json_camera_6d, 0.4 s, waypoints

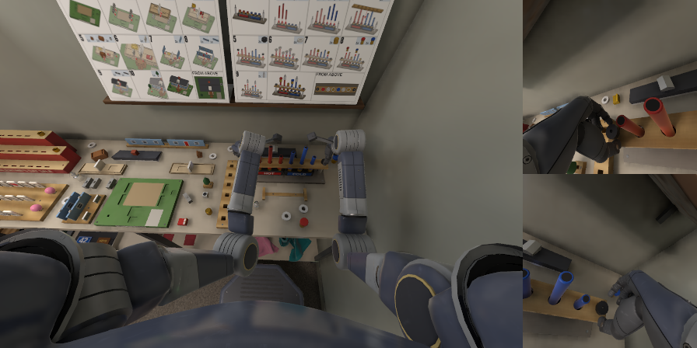R 269 -68 726, 0 56 83, 32 -78 53, 26, tips 15 19 124, 15 75 125, 7 44 74, -10 40 66, -21 39 59. L -58 -64 752, 0 56 83, 40 76 -51, 17, tips 15 -24 124, 15 -70 125, 6 -44 74, -10 -40 66, -22 -39 59. Base. Camera 699, 0 -56 -83
{"right": {"position": [0.269, -0.068, 0.726], "rotation": [-0.946, -0.271, 0.178, 0.324, -0.784, 0.530], "gripper": 0.026, "thumb": [0.015, 0.019, 0.124], "index": [0.015, 0.075, 0.125], "middle": [0.007, 0.044, 0.074], "ring": [-0.010, 0.040, 0.066], "little": [-0.021, 0.039, 0.059]}, "left": {"position": [-0.058, -0.064, 0.752], "rotation": [0.919, -0.327, 0.221, 0.395, 0.761, -0.515], "gripper": 0.017, "thumb": [0.015, -0.024, 0.124], "index": [0.015, -0.070, 0.125], "middle": [0.006, -0.044, 0.074], "ring": [-0.010, -0.040, 0.066], "little": [-0.022, -0.039, 0.059]}, "base": [0.000, 0.000, 0.000]}

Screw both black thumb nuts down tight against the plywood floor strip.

{"right": {"position": [0.270, -0.068, 0.726], "rotation": [-0.946, -0.271, 0.178, 0.324, -0.784, 0.530], "gripper": 0.026, "thumb": [0.015, 0.018, 0.124], "index": [0.015, 0.075, 0.125], "middle": [0.007, 0.044, 0.074], "ring": [-0.010, 0.040, 0.065], "little": [-0.021, 0.039, 0.060]}, "left": {"position": [-0.058, -0.064, 0.752], "rotation": [0.919, -0.326, 0.222, 0.395, 0.761, -0.515], "gripper": 0.000, "thumb": [0.017, -0.054, 0.114], "index": [0.019, -0.040, 0.115], "middle": [0.006, -0.044, 0.071], "ring": [-0.010, -0.040, 0.063], "little": [-0.021, -0.039, 0.057]}, "base": [0.000, 0.000, 0.000]}
